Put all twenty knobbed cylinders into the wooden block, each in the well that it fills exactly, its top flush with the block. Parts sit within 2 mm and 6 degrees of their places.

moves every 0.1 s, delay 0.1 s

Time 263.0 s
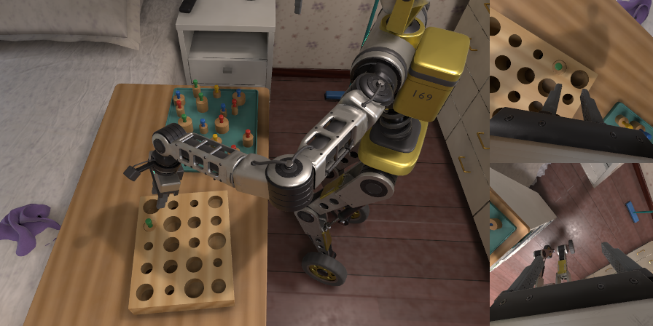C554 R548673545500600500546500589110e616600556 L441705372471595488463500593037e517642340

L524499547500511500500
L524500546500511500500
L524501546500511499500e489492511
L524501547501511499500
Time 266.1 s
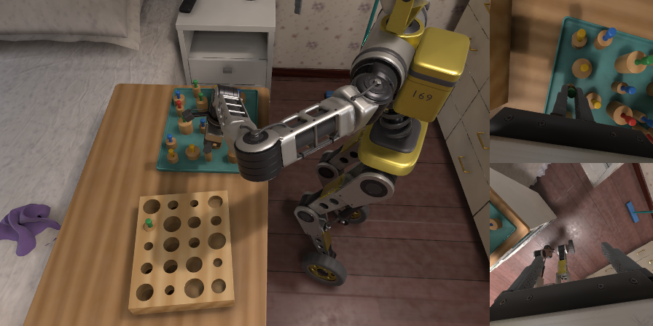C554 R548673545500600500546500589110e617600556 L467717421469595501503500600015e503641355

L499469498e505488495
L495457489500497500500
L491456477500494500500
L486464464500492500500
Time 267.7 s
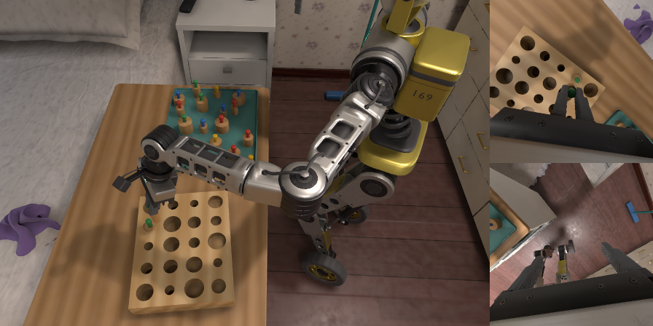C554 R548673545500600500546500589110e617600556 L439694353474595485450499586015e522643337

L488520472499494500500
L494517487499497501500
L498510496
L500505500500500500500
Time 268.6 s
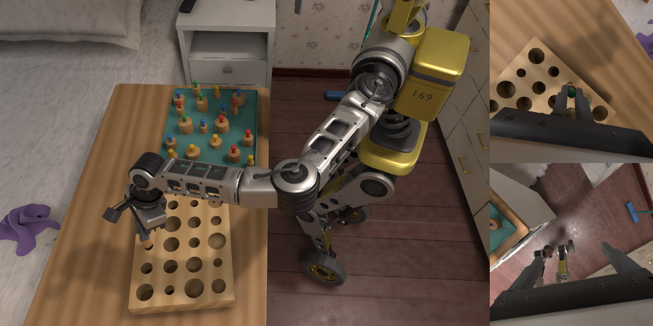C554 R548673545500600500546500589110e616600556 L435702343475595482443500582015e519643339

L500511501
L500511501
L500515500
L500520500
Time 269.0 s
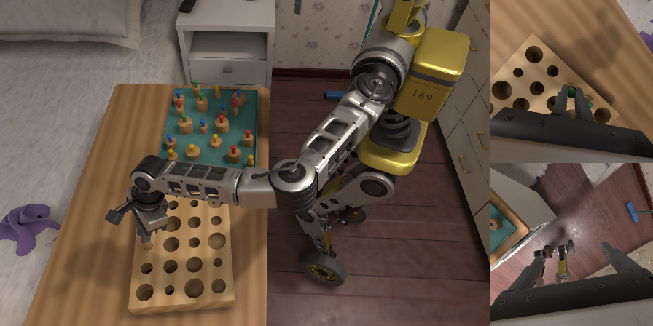C554 R548673545500600500546500589110e616600556 L435706343475595481443501582015e518643339

L500521500
L500518500
L500513500
L500508500
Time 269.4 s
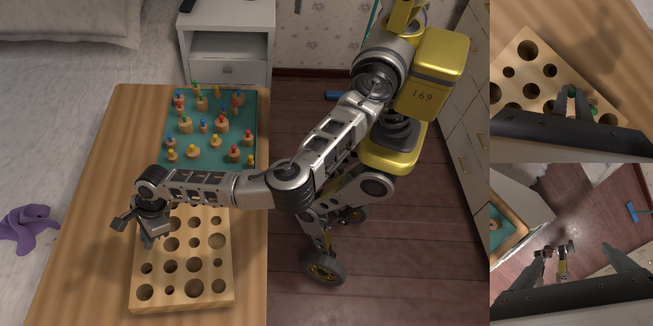C554 R547673545500600500546500589110e616600556 L435714343475595481443501582015e517645340

hold
hold
hold
L500501500500500499522
hold
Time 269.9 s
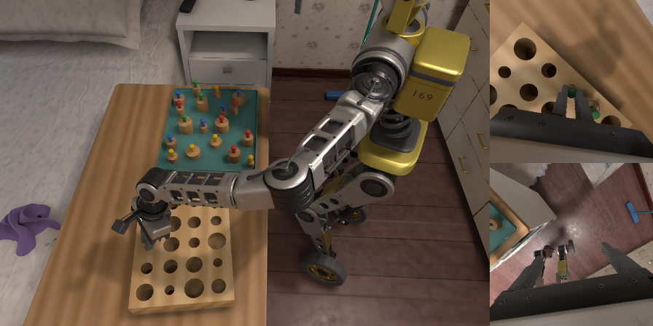C554 R548673545500600500546500589110e616600556 L434716343475595481443501582015e517645340

hold
hold
L500493501
L500480502
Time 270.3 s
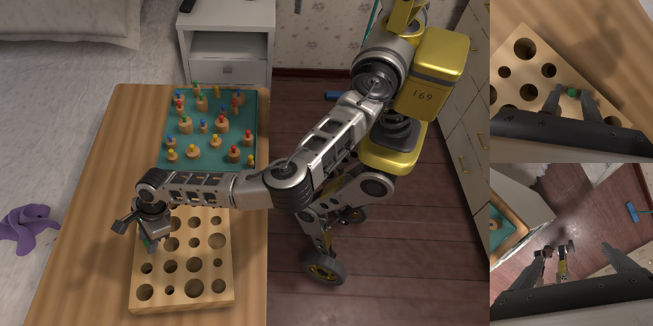C554 R548673545500600500546500589110e616600556 L435716343475595481443501582037e516645341

L501474513500503500500
L503477531500507500500
L504485546500510500500
L505492552500511500500
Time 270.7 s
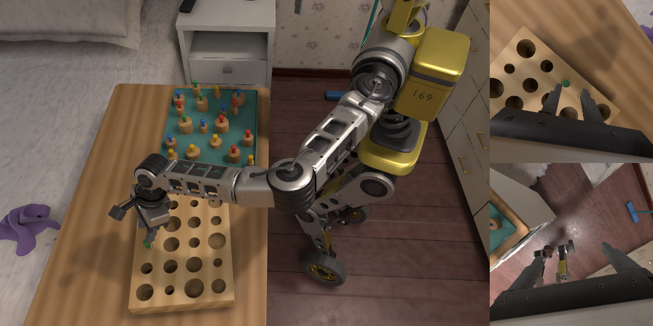C554 R548673545500600500546500589110e616600556 L435707349474595483447501585037e518644339

L505496554500512500500
L505499554500512500500
L505500554501512500500e487494513
L505500554501512500500
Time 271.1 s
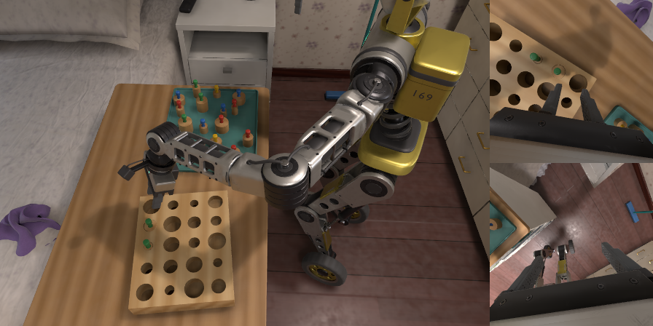C554 R548673545500600500546500589110e616600556 L437705372471595487462501592037e514643342

L505499554501511500500
L506501553500511499500
L506500553500512500500
L505500554501512500500
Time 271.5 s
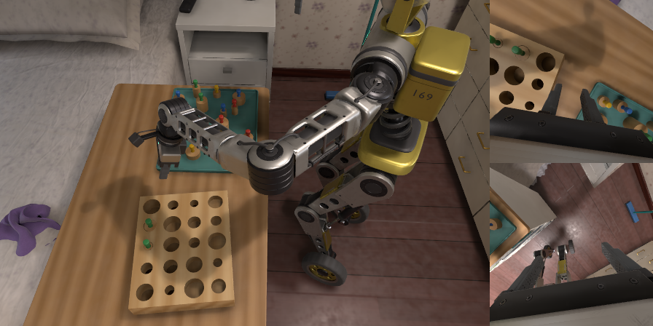C554 R548673545500600500546500589110e616600556 L440705394470595492478501598037e508641349

L505500554501512500500e482495526
L506500554500512500500e482494529
L506499554500512500500e482495532
L505500553500512500500
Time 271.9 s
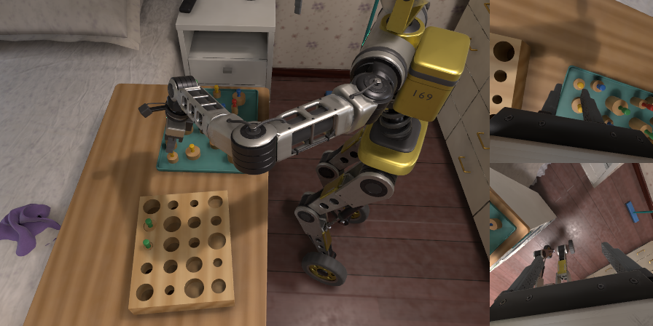C554 R548673545500600500546500589110e616600556 L442705417469595498496501600037e500639361

L505501553501512500500
L506502553501512500500
L505503549501510500500
L504507541500509500500
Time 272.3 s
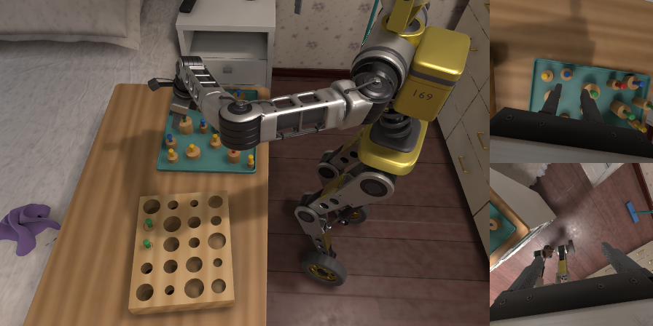C554 R547673545500600500546500589110e616600556 L445705440469595504513500599037e493639375

L503509527500506500500
L502508512
L500505502
hold
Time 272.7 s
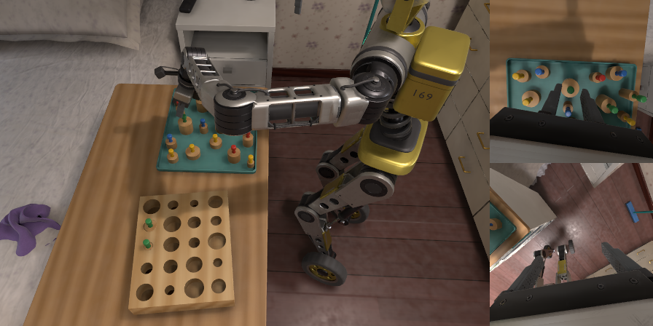C554 R547673545500600500546500589110e616600556 L446709452470595506522500598037e491640384

L500501500
hold
hold
hold
L500511499
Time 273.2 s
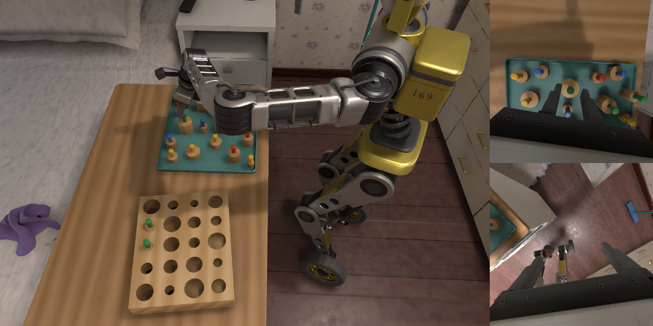C554 R548673545500600500546500589110e616600556 L446709452470595507522500598037e491641385

L501522499
L501522500
L500513500
L500506500
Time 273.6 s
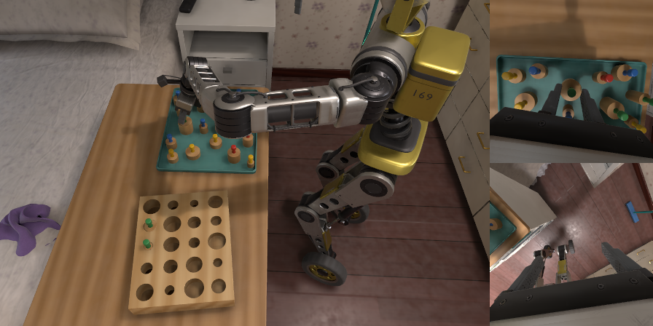C554 R547673545500600500546500589110e616600556 L446716452470595507522500598037e491644385

hold
hold
L500500500500501500500
hold
hold
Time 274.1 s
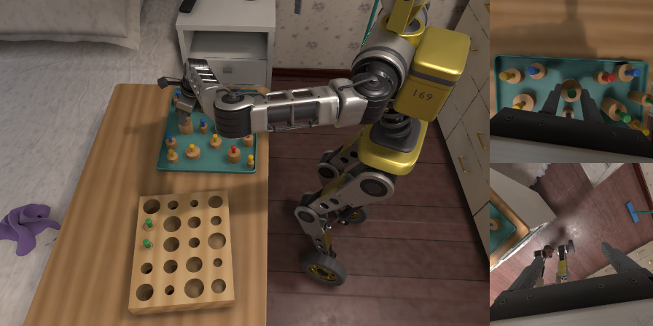C554 R548673545500600500546500589110e616600556 L446717452470595507522500597037e491644385

L500500500500500500464
hold
hold
hold
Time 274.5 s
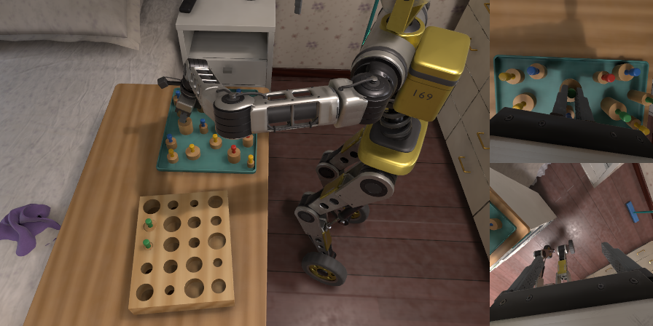C554 R548673545500600500546500589110e616600556 L446717452470595507523500597015e491644385

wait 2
L500486500
L500471498500499500500
L498461487500497500500e504479486
L496462475500494500500
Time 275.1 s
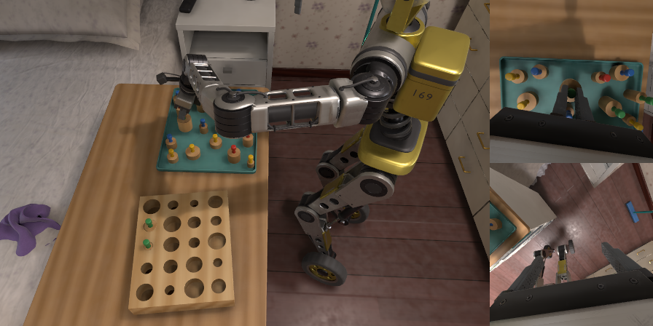C554 R547673545500600500546500589110e616600556 L446712452470595507522500598015e491642384

L493469462500491500500
L491479453500490500500
L490489448500489500500
L491494446500488500500
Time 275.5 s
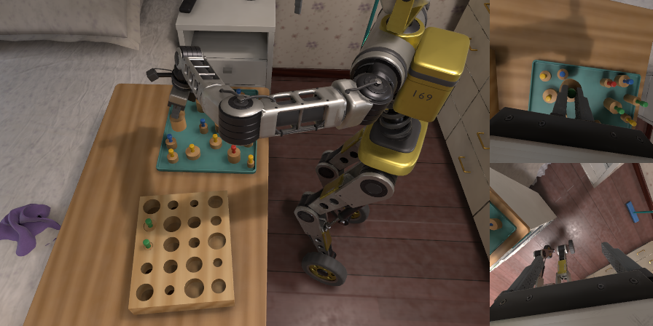C554 R548673545500600500546500589110e617600556 L444698437469595504511500599015e495636373

L491497446500488500500
L490498446500488500500
L490500446499488500500
L491500446499487500500
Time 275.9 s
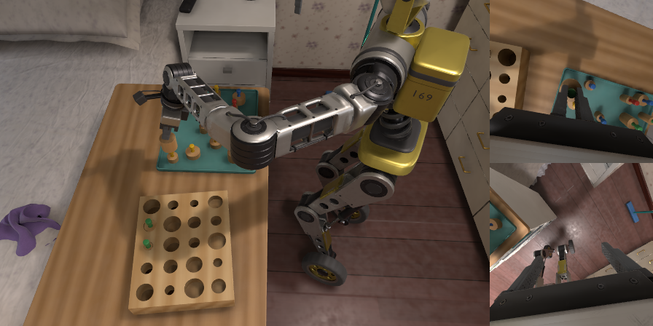C554 R548673545500600500546500589110e617600556 L439697414469595499494499600015e501637359

L491500446500487500500
L491500447500488500500e514502482
L491502446500488500500e512502485
L491503448500489500500e512501487
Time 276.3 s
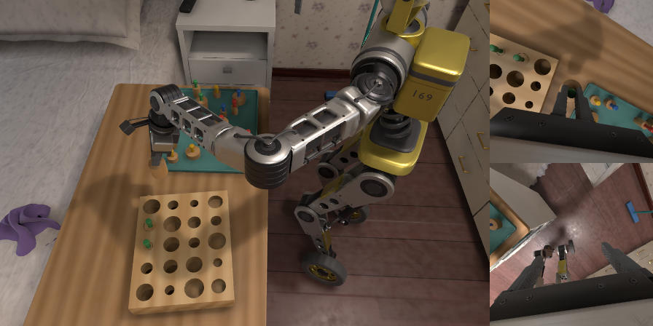C554 R547673545500600500546500589110e616600556 L435697391470595493475500597015e507639350

L493508457500490500500e508503491
L495511469500493500500
L497511484499496500500
L499508494
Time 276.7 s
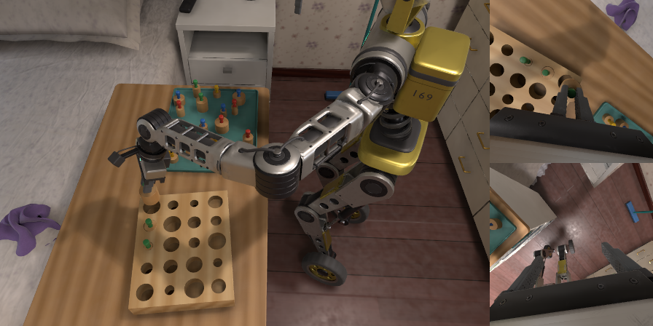C554 R548673545500600500546500589110e616600556 L432700373471595489462499592015e511640346

hold
L500501501
hold
hold
L500500500
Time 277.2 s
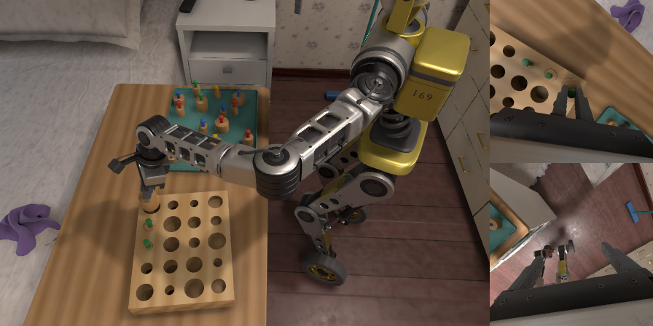C554 R547673545500600500546500589110e616600556 L432702372472595488461500592015e511641346

hold
L500501500
L500504500
L500507500
L500509500
L500511500
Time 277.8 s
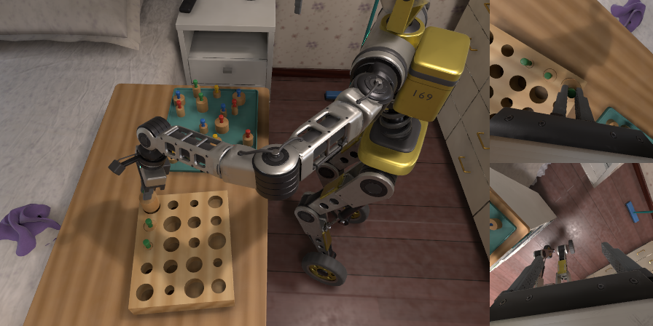C554 R548673545500600500546500589110e616600556 L432704372472595488461500592015e511641346

L500516500
L500520500
L500520500
L500518500
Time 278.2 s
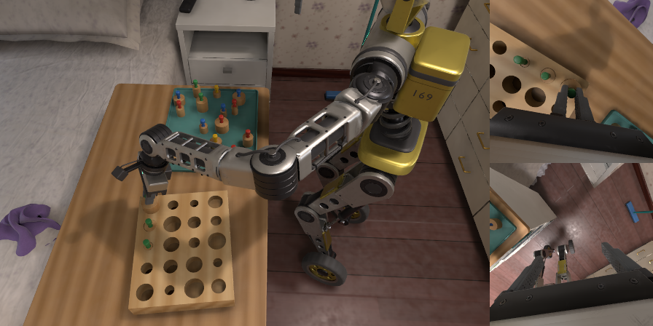C554 R548673545500600500546500589110e616600556 L432710372472595488461500592015e510643346

L501513500
L500507500
L500503500
hold
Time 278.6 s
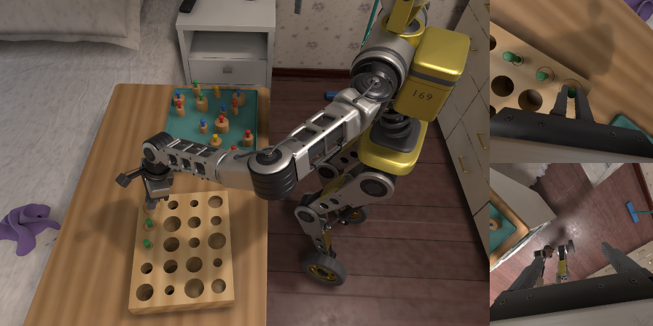C554 R547673545500600500546500589110e616600556 L432716372471595488461500592015e509644347

hold
L500501500500500500521
hold
hold
hold
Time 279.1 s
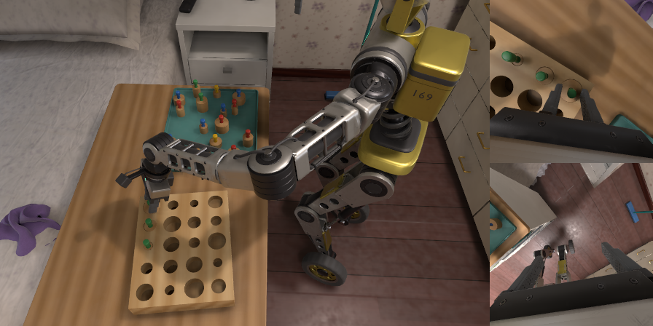C554 R548673545500600500546500589110e616600556 L432716372471595487461500592036e509644347

L500492501
L500480502
L503474512500503500500
L508478530500507500500
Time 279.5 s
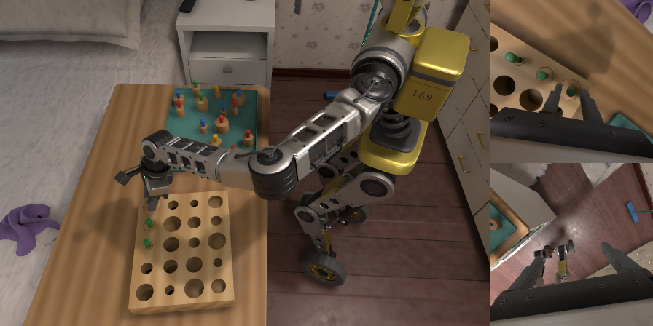C554 R547673545500600500546500589110e616600556 L432713372471595488461500592036e510643347

L510485545500510500500
L511491551500512500500
L512496552500512500500e488492515
L513499552500512500500e487494516
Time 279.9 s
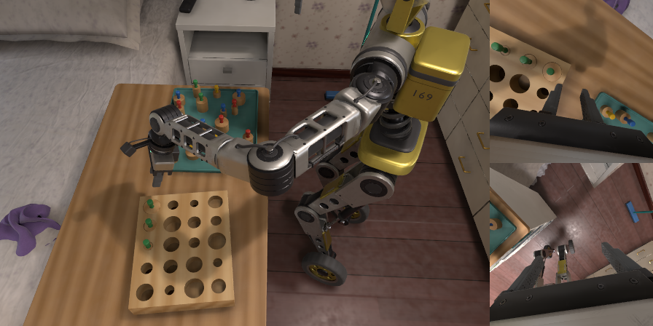C554 R548673545500600500546500589110e616600556 L436705388470595492473500596036e508641349

L512499552500512500500e486495519
L513500552500512499500
L512500552501512499500
L513500552501512500500
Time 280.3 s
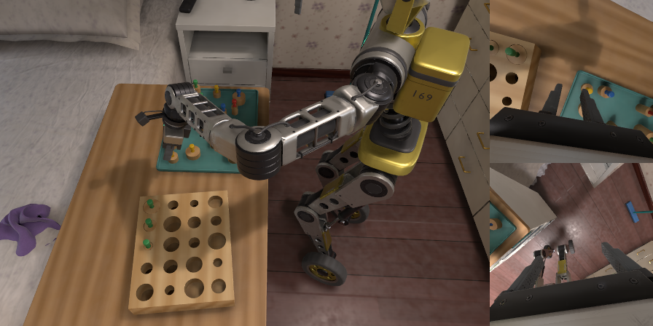C554 R548673545500600500546500589110e616600556 L441705411469595496491501600036e502639357

L513500552500512500500
L513500552500511500500
L512500552500511500500
L512500552501512500500
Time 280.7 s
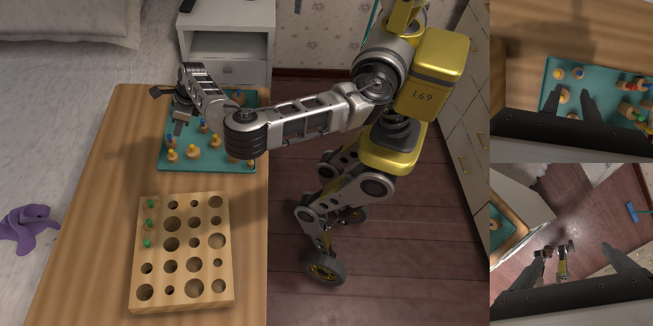C554 R547673545500600500546500589110e617600556 L447705433469595502508500600036e496638369

L513500552501512500500
L513500552500512500500e491497538
L513501552500512500500e493496539
L513501552500512500500e495499540
